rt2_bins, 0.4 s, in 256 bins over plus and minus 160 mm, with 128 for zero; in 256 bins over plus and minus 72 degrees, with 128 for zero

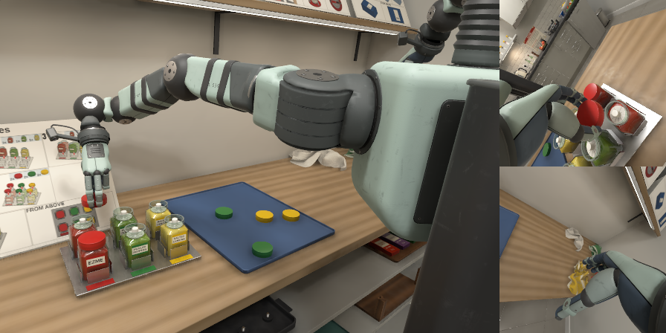R 461 -102 396, 0 0 -100, 100 0 0, 81, tips 13 -10 103, 18 89 104, 3 90 105, -11 90 102. L 286 620 143, -1 -1 -100, 91 41 -1, 45, tips 13 -11 104, 20 -68 105, 5 -68 105, -8 -36 47. Base. Camera -428 333 485, 94 -6 -33, -4 -100 7

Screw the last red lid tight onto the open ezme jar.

0 128 128 128 128 128 128 0 128 128 128 128 128 128 128 128 128 128 128 128 123 132 129 128 128 134 160 128 128 128 128 128 128 128 128 128 128 128 128 128 128 128
